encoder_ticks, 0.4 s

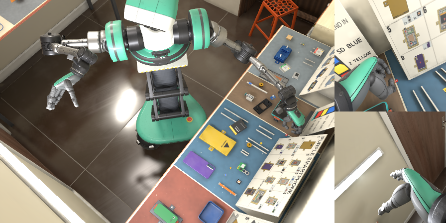R joints 30 98 14 135 52 -102 155, 438 -415 469, 92 -8 -38, -14 -98 -12, 96, tips 15 -12 123, 21 106 124, 4 106 125, -13 107 122, -28 104 102. L joints 13 49 16 82 39 -64 33, 515 591 45, 17 -17 -97, -72 -69 0, 5, tips 18 -32 106, 18 -61 108, 6 -43 74, -10 -40 66, -21 -39 60. Torso joints 246. Base. Camera 1074 10 1461, -48 -1 -88, 12 99 -8
2393,3158,2203,3582,2640,887,3809,96,15,-12,123,21,106,124,4,106,125,-13,107,122,-28,104,102,2193,2609,2231,2981,2491,1325,2420,5,18,-32,106,18,-61,108,6,-43,74,-10,-40,66,-21,-39,60,246,0,0,2048

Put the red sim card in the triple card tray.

2393,3158,2203,3582,2640,887,3809,96,15,-12,123,21,106,124,4,106,125,-13,107,122,-28,104,102,2197,2585,2210,2954,2468,1361,2424,5,18,-32,107,18,-62,108,6,-43,74,-10,-40,66,-21,-39,60,246,0,0,2048
